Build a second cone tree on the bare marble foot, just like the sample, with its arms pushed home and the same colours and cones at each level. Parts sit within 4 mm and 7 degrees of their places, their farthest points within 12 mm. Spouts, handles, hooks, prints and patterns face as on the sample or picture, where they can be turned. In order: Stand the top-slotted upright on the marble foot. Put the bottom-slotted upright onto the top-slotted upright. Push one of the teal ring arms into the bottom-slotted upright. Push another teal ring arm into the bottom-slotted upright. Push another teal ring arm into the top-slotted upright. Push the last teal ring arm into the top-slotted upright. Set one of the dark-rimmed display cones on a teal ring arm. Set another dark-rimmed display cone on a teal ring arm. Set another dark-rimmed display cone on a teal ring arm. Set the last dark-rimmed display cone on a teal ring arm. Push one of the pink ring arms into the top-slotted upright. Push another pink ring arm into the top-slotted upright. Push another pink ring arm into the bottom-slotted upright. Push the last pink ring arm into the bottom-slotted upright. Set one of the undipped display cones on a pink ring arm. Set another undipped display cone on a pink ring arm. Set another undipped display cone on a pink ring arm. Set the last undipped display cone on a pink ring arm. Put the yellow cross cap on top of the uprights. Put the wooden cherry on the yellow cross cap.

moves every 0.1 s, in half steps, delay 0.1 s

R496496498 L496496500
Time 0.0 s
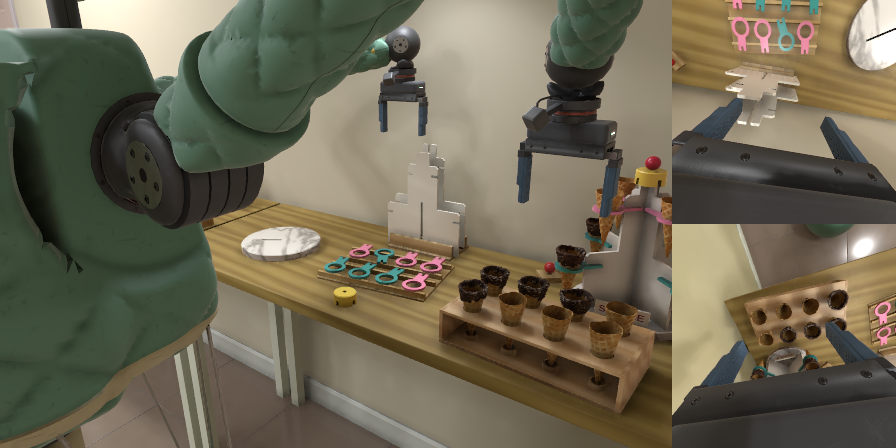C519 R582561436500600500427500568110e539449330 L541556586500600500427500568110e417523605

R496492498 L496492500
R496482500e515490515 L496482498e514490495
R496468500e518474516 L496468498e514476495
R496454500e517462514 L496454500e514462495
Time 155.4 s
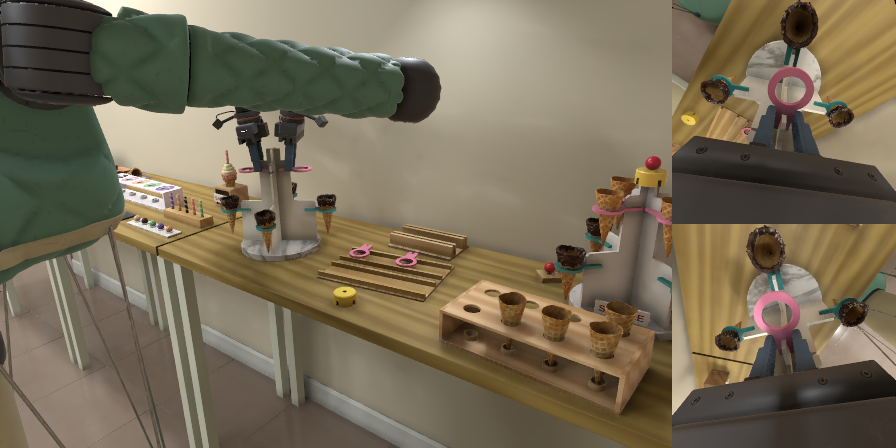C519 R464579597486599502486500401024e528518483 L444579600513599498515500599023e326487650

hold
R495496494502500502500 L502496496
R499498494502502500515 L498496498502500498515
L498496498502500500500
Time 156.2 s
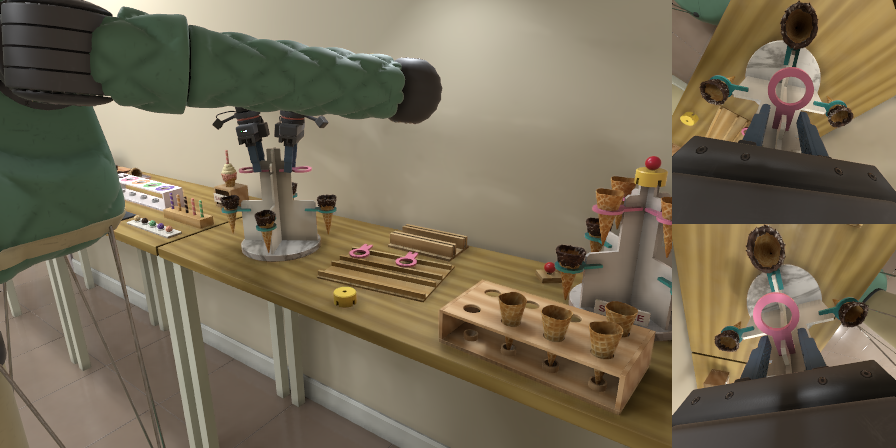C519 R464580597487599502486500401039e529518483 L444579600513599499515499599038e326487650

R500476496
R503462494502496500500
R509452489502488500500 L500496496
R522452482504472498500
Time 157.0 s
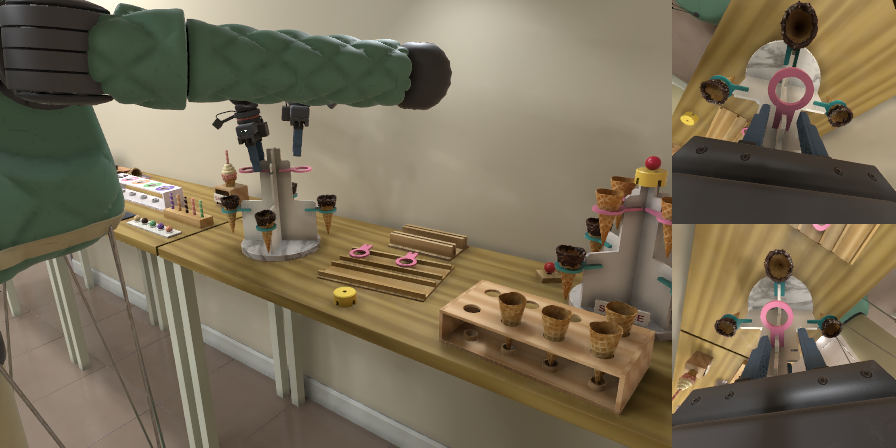C519 R472568592487599502517504402039e532512476 L444579600514599499515499599038e326487650

R566498456510422495500e518494452 L500474496
R560500454508422495500e516494454 L500454496
R554504453508424495500e514500454 L500434496
R545512445508422497500e512504455 L498416496
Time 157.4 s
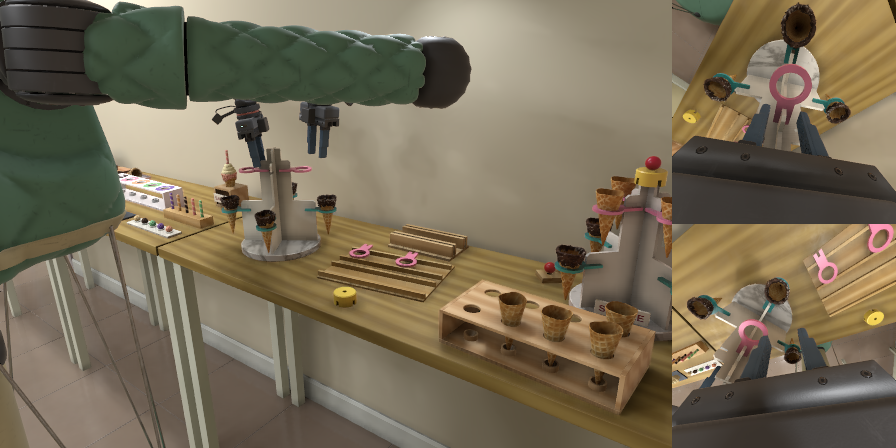C519 R486568584489599502567509426039e537510464 L444574600513599499515499599038e325485650

R536518440506424497500e511510451 L500410496
R530526435506422495500e509514451 L509412493500498500500
R526530435506422495500e509518447 L521428488500494502500
R524530435506422497500e507514449 L544452478500486502500
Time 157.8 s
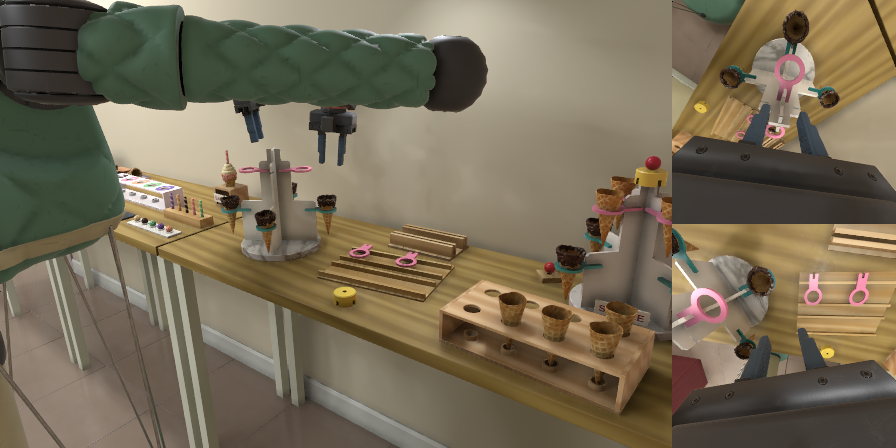C519 R494572572491600501596509474039e540511452 L444557600514599499514499599038e323477649

R524532433506424497500e507510445 L569482465498478502500
R524532431506422497500 L592512455498470502500
R524530433506422497500 L604534450500466502500
R522530432504422498500 L608550448500464500500e647518478
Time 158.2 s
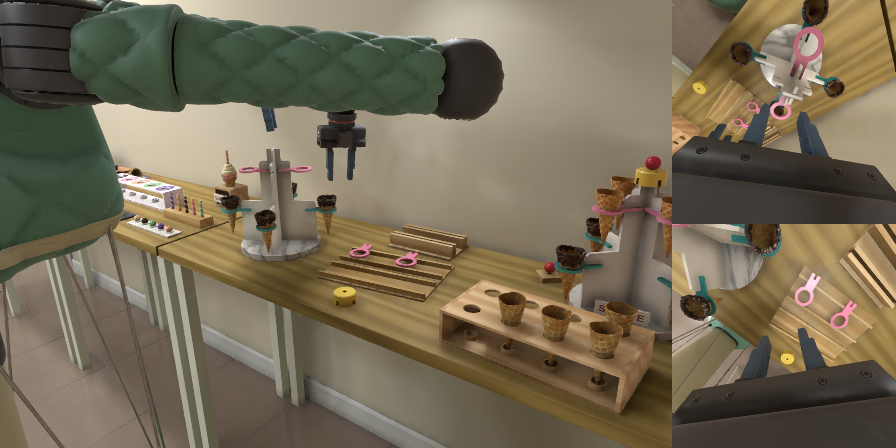C519 R499579559493600501595506530039e542512438 L458552594512599500499500600038e339473648

R520530434504422498500 L602560450500464500500e638524473
R520530432504422496500 L596570453500464500500
R518528434504424496500 L590576455502464500500
R520530434504422498500e497500450 L592580455502462500500
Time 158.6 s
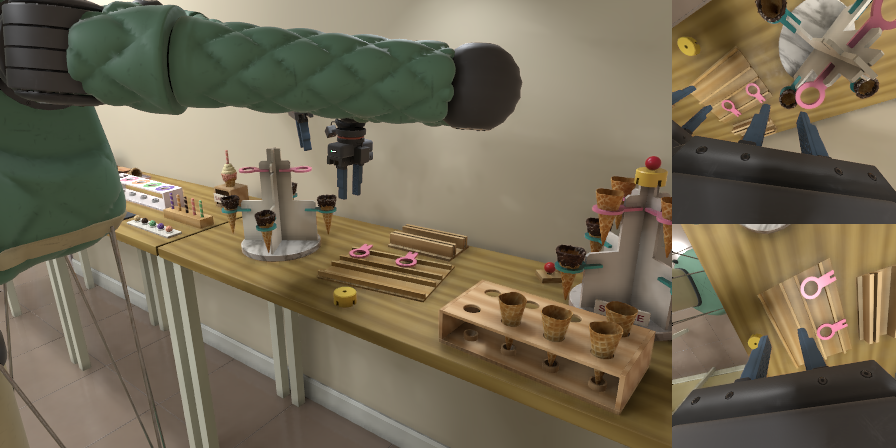C519 R504586545495600500564503577039e542513424 L480565584510599503473500596038e367477643

R520530436502420498500 L592580457502462498500
R520530436502420496500 L593580459500464498500
R518530436502422498500 L589580459500464498500e609562441
R520530436502422498500e493500448 L591582459502464498500
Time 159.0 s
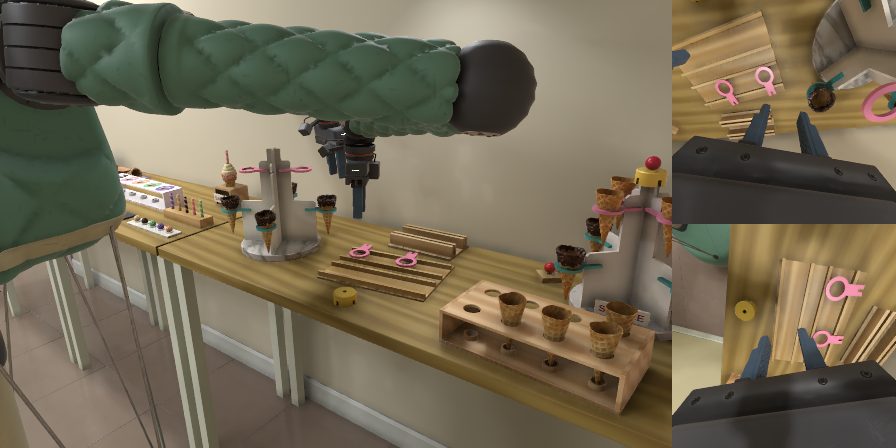C519 R509593531497600500512500599039e542512411 L500582575509599506448499586038e392487633

R520528438502424498500e492498455 L591578459502464498500
R518528438502424496500e491494453 L591574459502464498500
R518534434500422496500 L591582459502462498500
R518528438500424498500 L587576462502464496500
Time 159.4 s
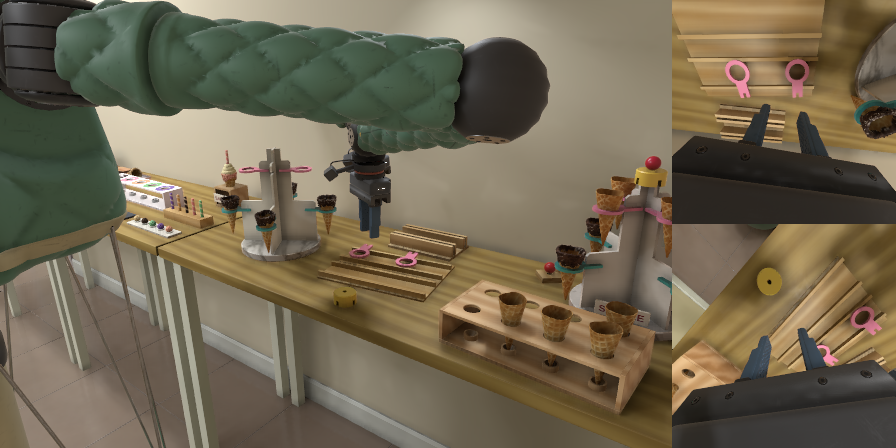C519 R514601517498600501456499590039e540512398 L520600566507599509428499569038e413498619

R517526442500430498500 L579572464502468496500
R512522453500440498500 L567560469502472496500
R509514465500456498500 L550544477502480498500
R504506480500472498500 L527524489502488498500
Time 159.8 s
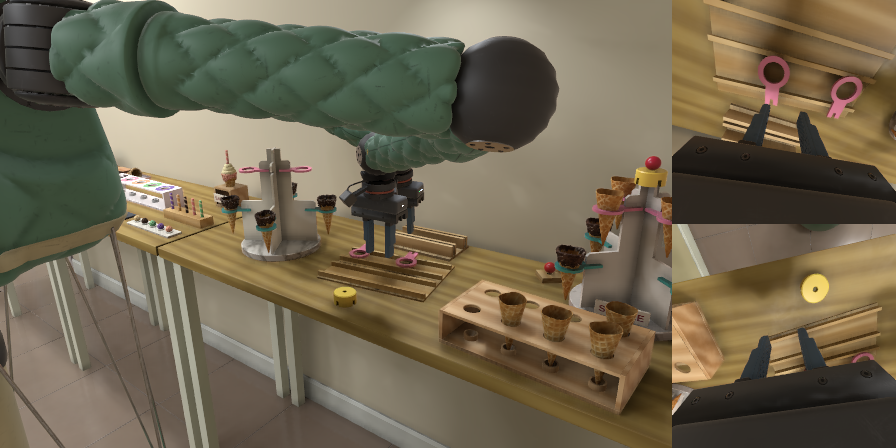C519 R518607505500600500418499558039e537511387 L538615558506599511413499550038e428511603

R501502490500486498500 L510510497502494498500
L502500502
hold
hold
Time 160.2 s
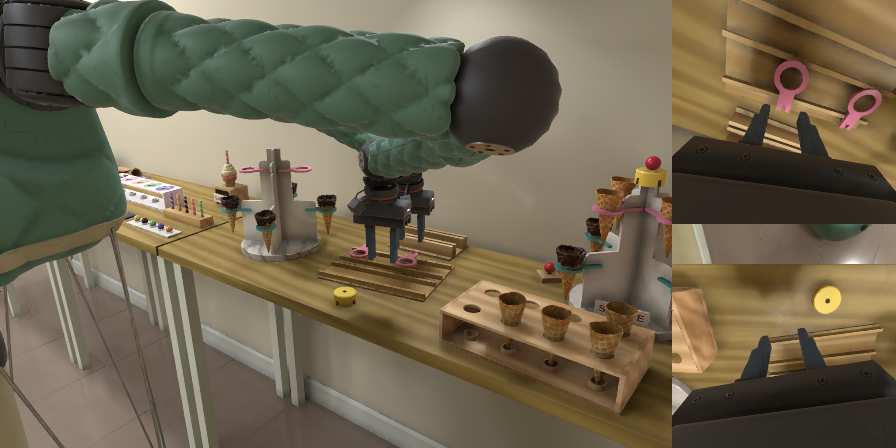C519 R519608502501600501411500546039e536511384 L542619556506599512410500544038e432514598

hold
hold
L496498500
R494496503 L494496505
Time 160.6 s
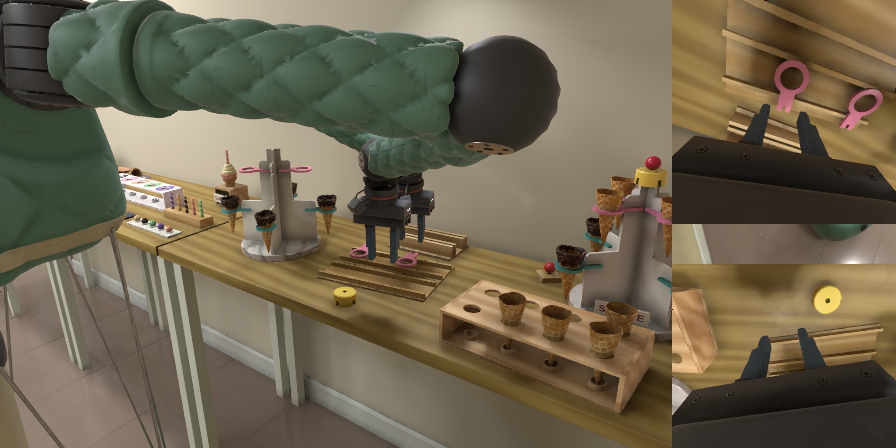C519 R519608502501600501411500546039e536511384 L543619556506599512410500545038e432514598

hold
hold
hold
hold
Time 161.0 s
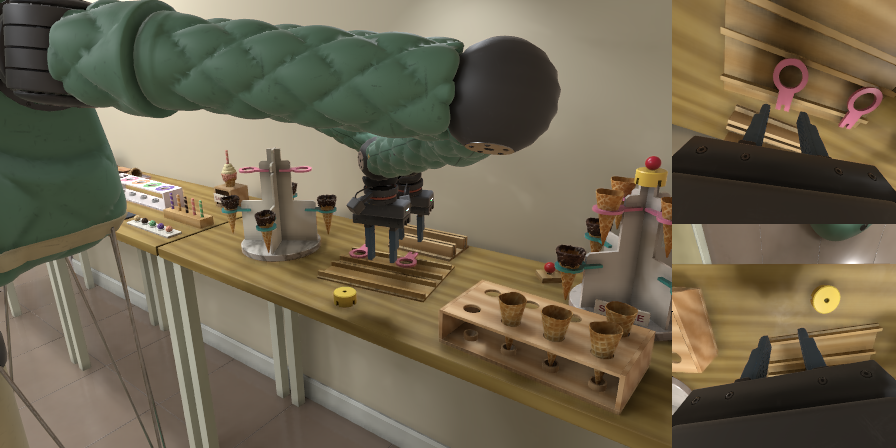C519 R519608502501600500411500546039e536511384 L542619557506599512410500545038e432514599

L496506500
L496516500
L496528500
L496536498
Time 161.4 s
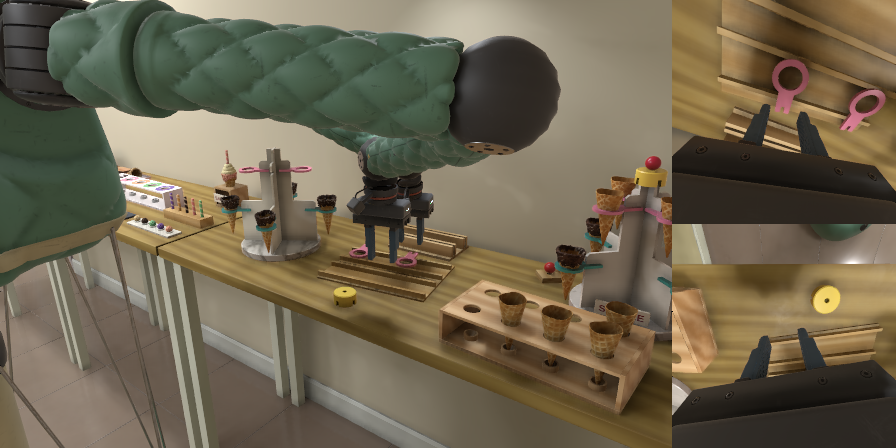C519 R519608502501600501411500546039e536511384 L542621557506599513410500544038e432515598

L494540499
L496534500
L496524500
L496514498
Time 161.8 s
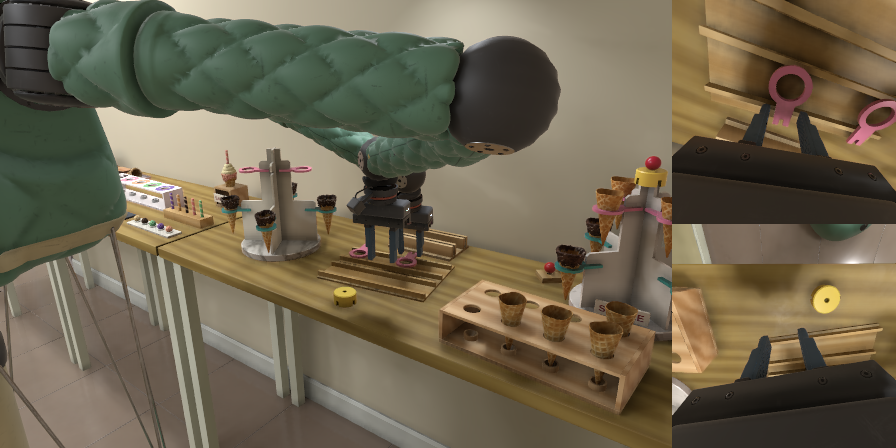C519 R519608502501600500411500546039e536511384 L542630557506599512410500544038e432521596

L496504500
hold
L498496500500500498461
hold
L498496500500500500500
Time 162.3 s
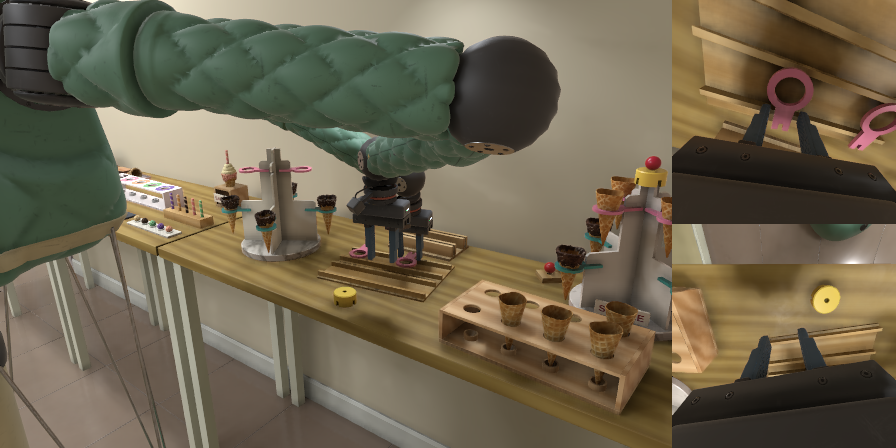C519 R519608502501600501411500546039e536511384 L542631556506599512410500545038e432522596

hold
hold
hold
L496488500
L494476501
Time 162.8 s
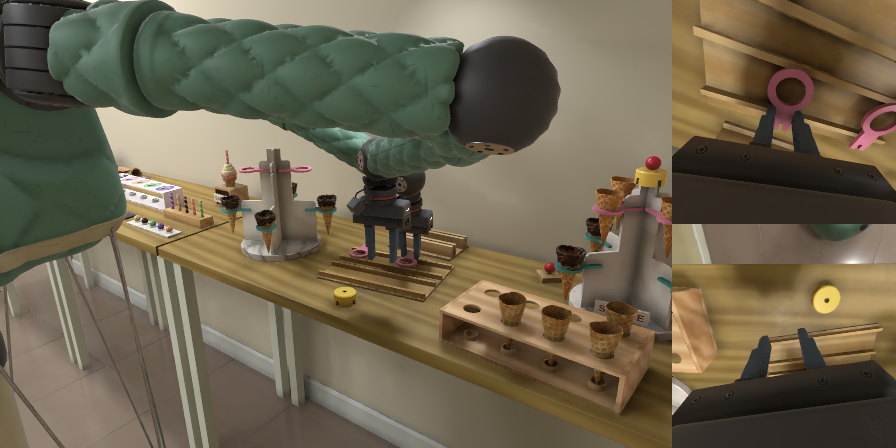C519 R519608502501600501411500546039e536511384 L542631556506599512410500545023e432522596

L491456507500492498500
R496496502 L485442513498482498500
R495498513 L474434527494466497500
R495502529e512502539 L461434538492452497500
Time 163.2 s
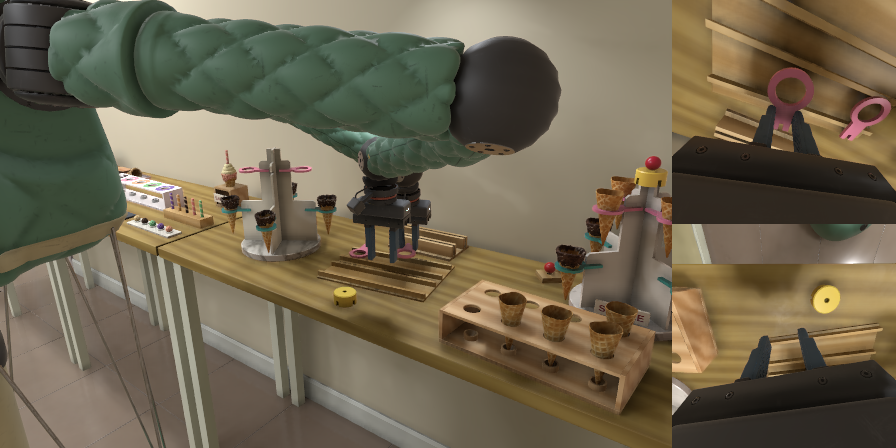C519 R519608503501600501411500546039e536511385 L541624558506599512408501539023e430517600

R491506557502500498500 L449438553491436495500
R490508583504500498500 L445440557491428495500
R488512606506500497500 L440442562490422497500
R489514614508500497500 L441444560490424497500
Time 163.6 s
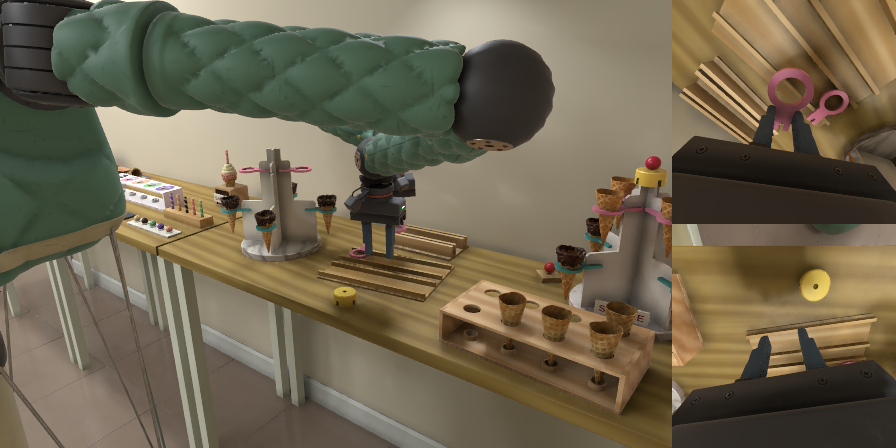C519 R518610514501600502411500546039e539513396 L531611568506599509400506496023e419510613

R489516620508500495500 L441442560492422497500
R488514622508500495500e508522622 L441440560492420499500
R488512624508500495500 L441440560490422499500
R488512624 L439440560490422499500e440480542
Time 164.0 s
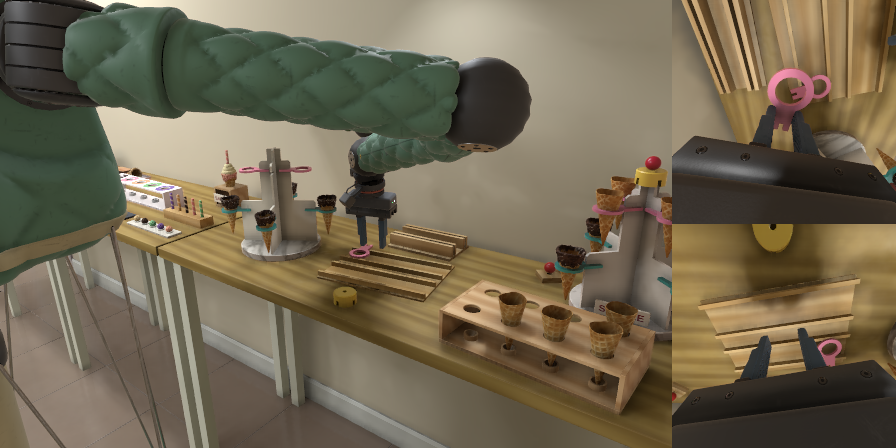C519 R516614539503600506411500546039e541517418 L520599581504600505418506443023e405505625

R487514620506500497500 L439442560492420501500
R488514610508500497500 L441442560492420503500
R490510589508500495500 L441440560492422503500
R492506567 L441442560492422503500
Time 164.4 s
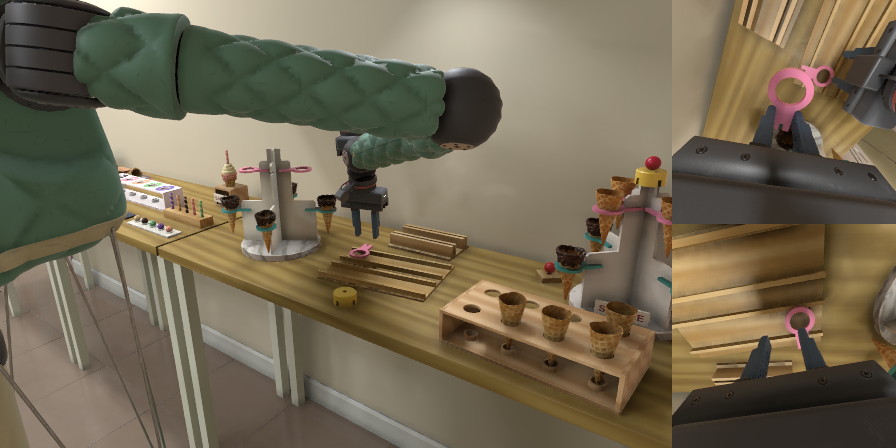C519 R514617564505599510411500546039e540522441 L508587593503600500463501407023e390498634

R496502541 L441442560492422505500
R496500518 L441442560493422507500e444482523
R498498504502500500500 L437444556495420507500e444480521
L434448550495422507500e444480519
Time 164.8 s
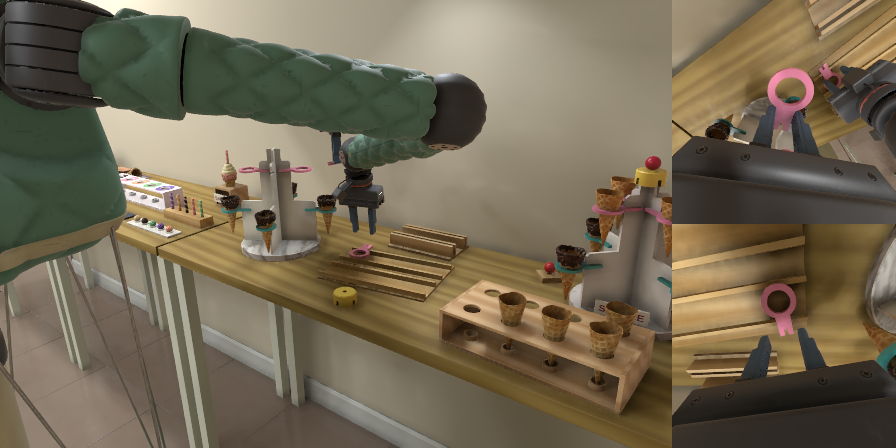C519 R513619574507599512411500546039e538524450 L496576606501600495519495402023e375493642

L426458541495422509500e441486518
L421464532495422509500e433490518
L410474523495422509500e431494517
L403480517495422511500
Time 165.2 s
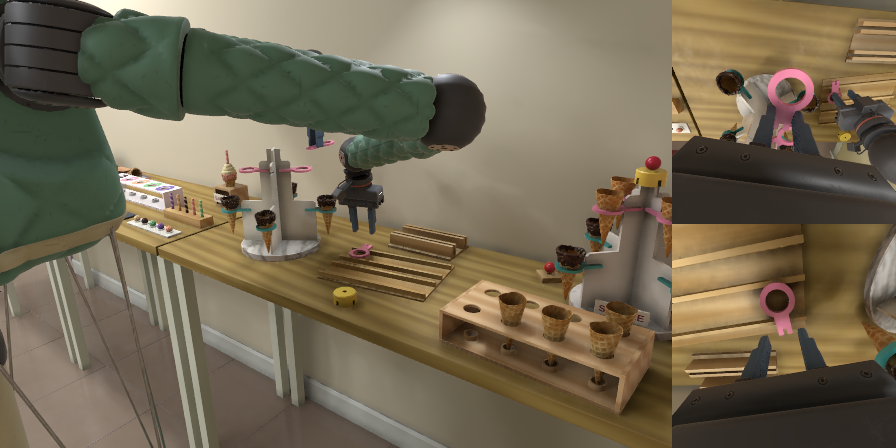C519 R513619574507599513411500546039e538524450 L481567616500600492569494428023e358488646

L407494511495428511500
L420504508495438511500
L442526504497454508500
L462546502499470506500
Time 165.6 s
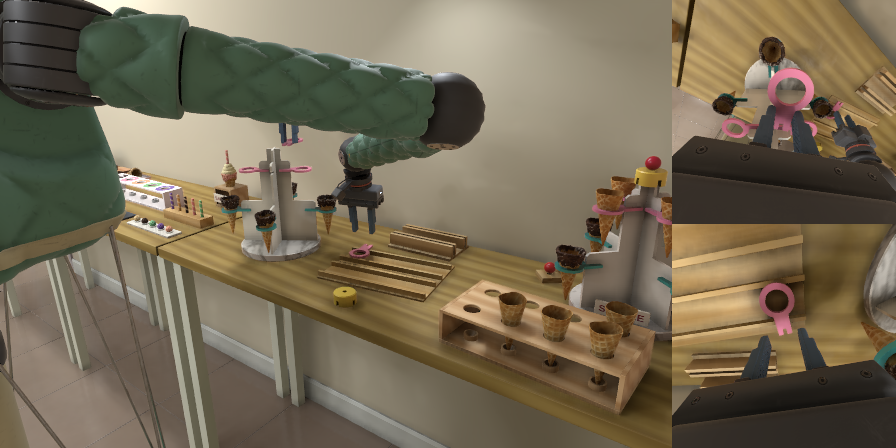C519 R513619574507599513411500546039e538524450 L462566619499599487596498472023e340486649

L482552500498486502500
L496546496500496500500e514524501
L500530496e520514498
L500512496
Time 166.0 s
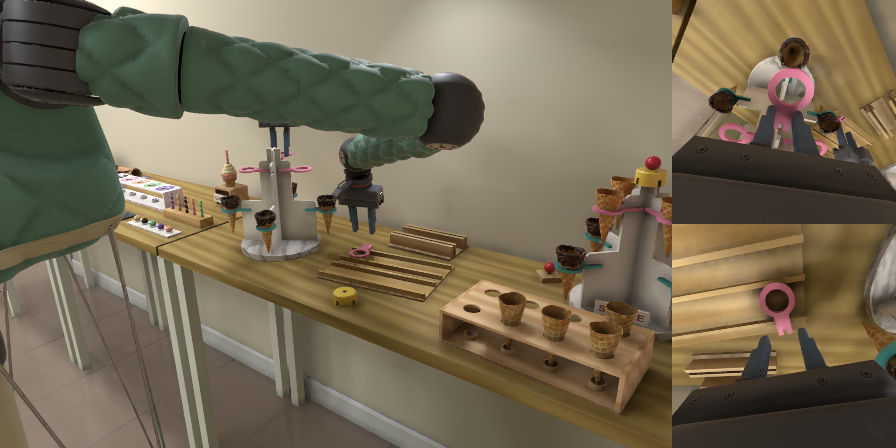C519 R513619574507599512411500546039e538524450 L457576619498599486599500487023e336491650

hold
hold
hold
hold
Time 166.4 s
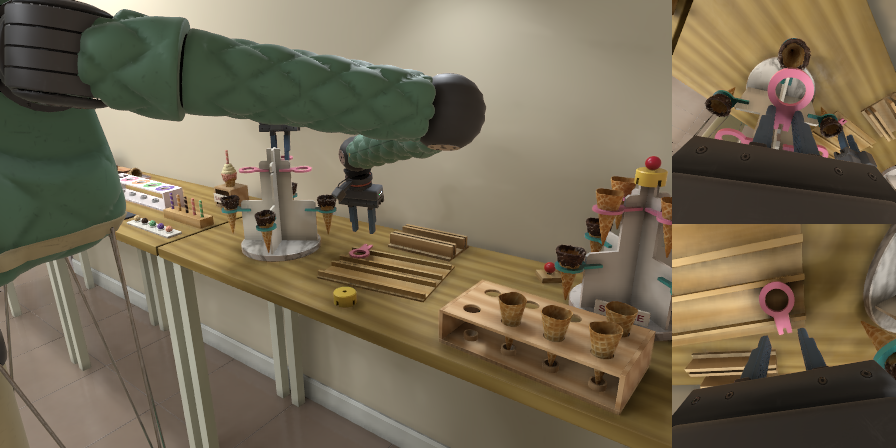C519 R513619574507599513411500546039e538524450 L457578619498599486599500486023e336491650

hold
hold
L502498496
R502498496 L503498494
L501496494
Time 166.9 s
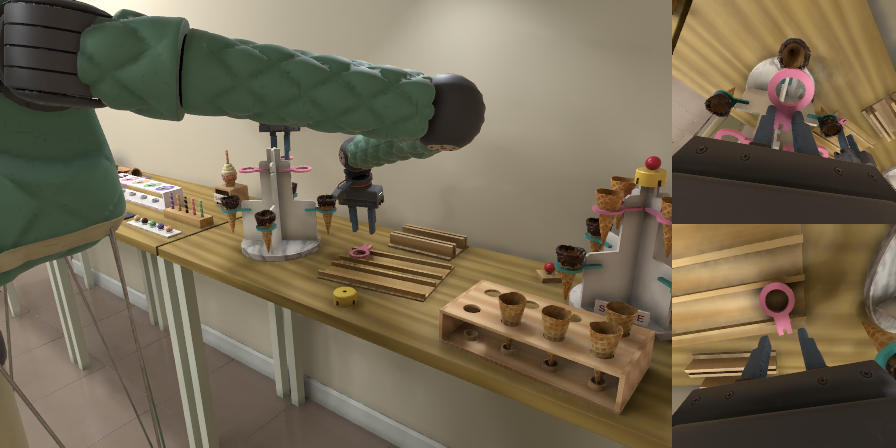C519 R513619574507599513411500546039e538524450 L457578619498599486599500486023e337491650

hold
L500496496
hold
R500500496
R500506496
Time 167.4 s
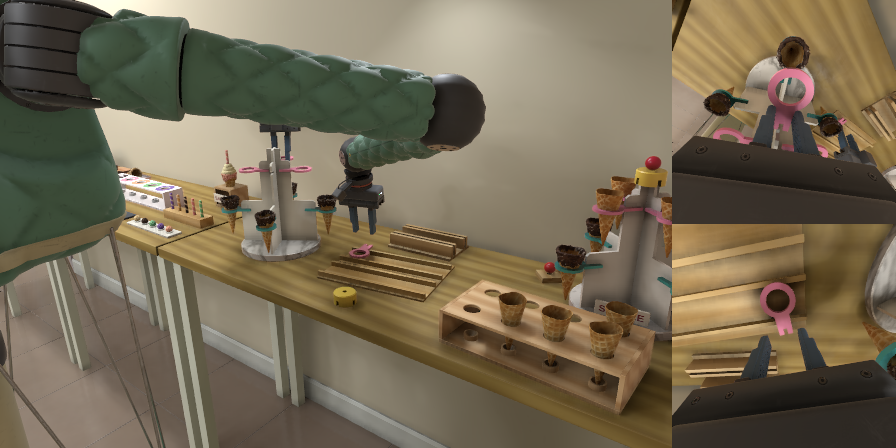C519 R513619574507599513411500546039e538524450 L457578619498599486599500486023e337491650

R498516496
R498530496
R498540498
R500540498
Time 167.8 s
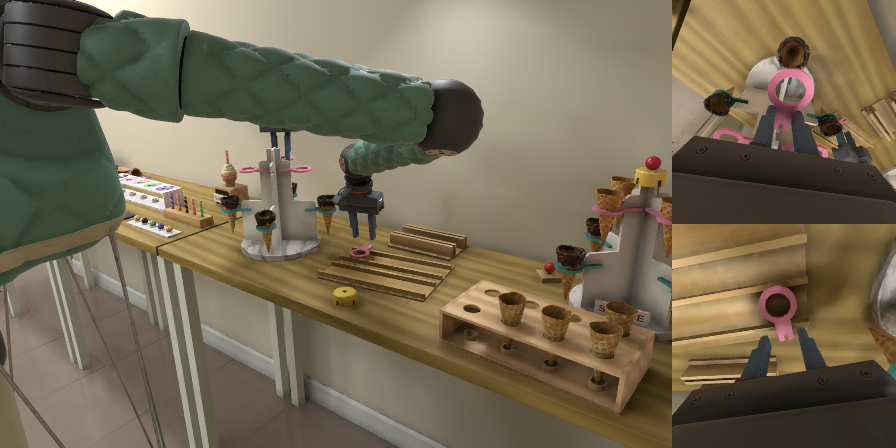C519 R513624574507599513411500546039e538526450 L457578619498599486599500486023e337491650

R498532498
R500522496
R500512496
hold
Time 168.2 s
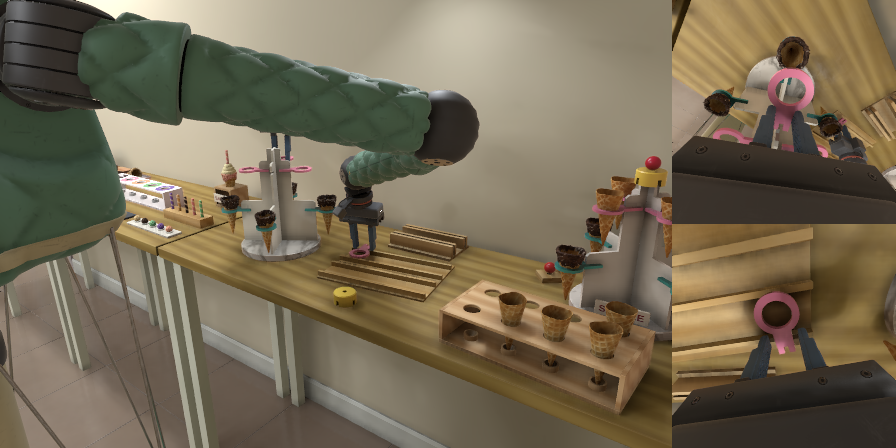C519 R513631574507599513411500546039e537530451 L457578619498599486599500486023e337491650

hold
R500498498500500500461
R500498498
hold
hold
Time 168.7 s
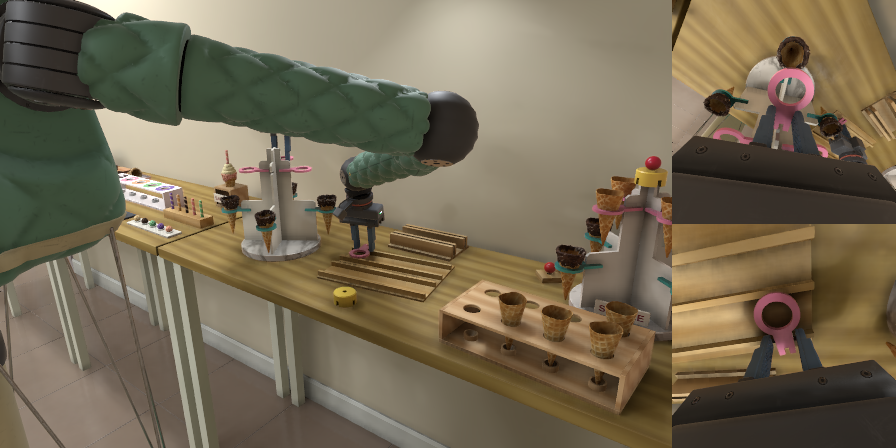C519 R513631574507599512411500546024e536531451 L457578619498599486599500486023e337491650

hold
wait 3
R500488496
R498476496
R491458495500498500500
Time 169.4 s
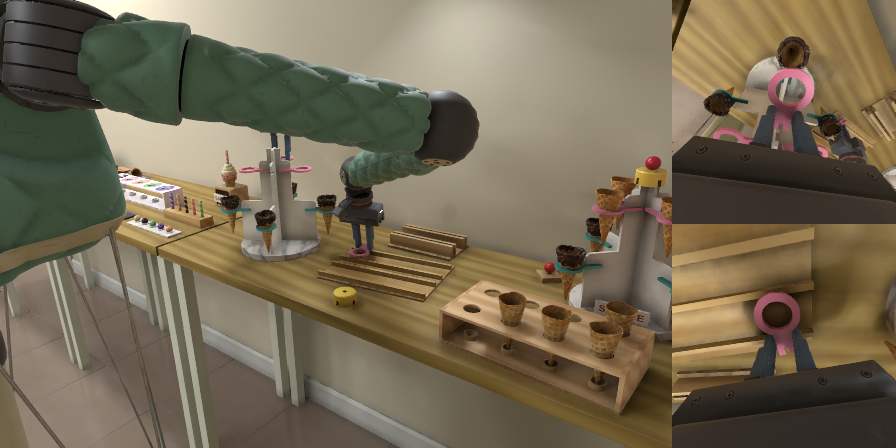C519 R513630574507599512411500546024e537530451 L457578619498599486599500486023e337491650

R481444492e504472504
R462434484500494500500
R441430475500490500500
R423432467500488500500
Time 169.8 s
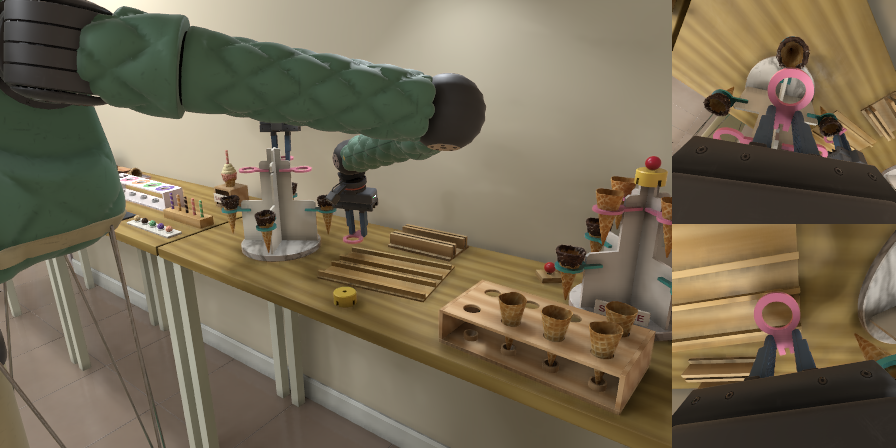C519 R508618572507599513410500543024e538524449 L457578619498599486599500486023e337491650

R412434464498488500500
R406434467498486502500
R405436473500484502500
R405434489500484502500
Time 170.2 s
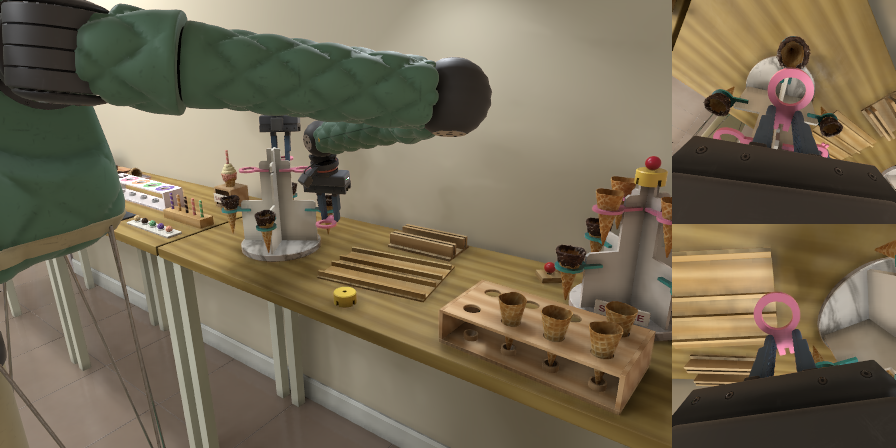C519 R489605565505599513406500534024e540518447 L457578619498599486599500486023e337491650

R408434509500486500500
R410434527498486500500
R411436541500486500500
R412436547500486500500
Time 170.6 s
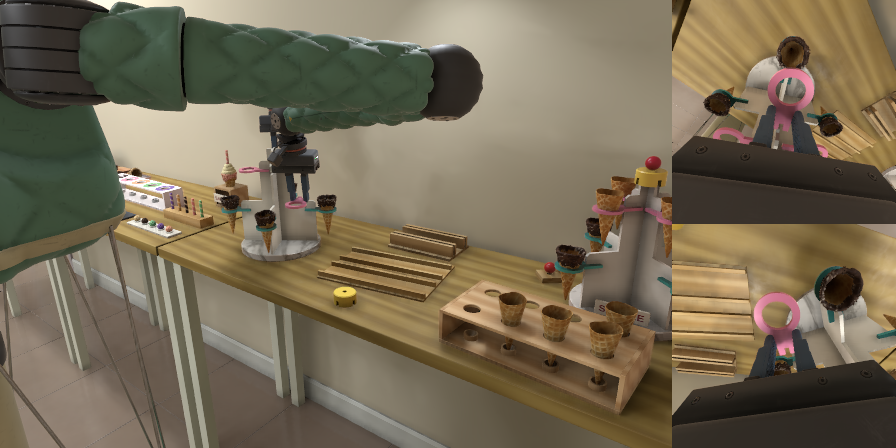C519 R470591568504599513403500524024e539514456 L457578619498599486599500486023e337491650

R418440546500486500500e476478585
R435450536500488502500e478480568
R450460527502492502500
R471476511500496500500
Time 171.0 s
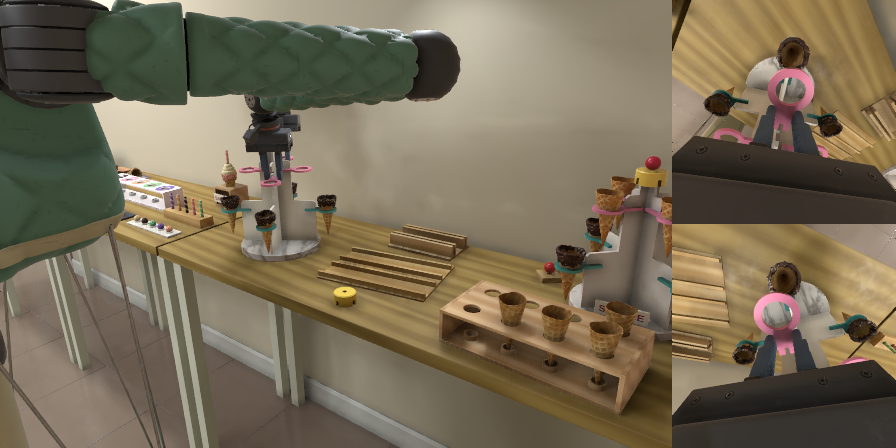C519 R454580577502599514401500515024e534508473 L457578619498599486599500486023e338491650

R486486503500496500500
R494494499
R498498498
hold
